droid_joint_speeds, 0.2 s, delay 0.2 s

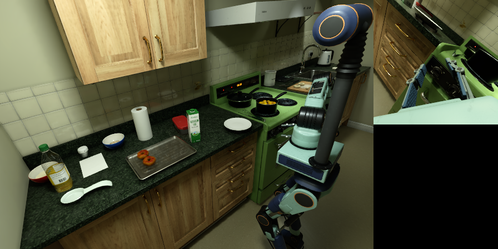R joints 77 69 -21 114 77 98 123, 245 -288 877, 94 31 -18, 33 -55 77, 62. Torso joints 385. Base. Camera -213 993 1626, 69 -55 -46, -66 -74 -10

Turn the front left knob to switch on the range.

[0.36, 0.43, 0.33, 0.02, 0.36, 0.01, 0.80, 0.55, 0.003, 0.000, 0.000, 0.00]
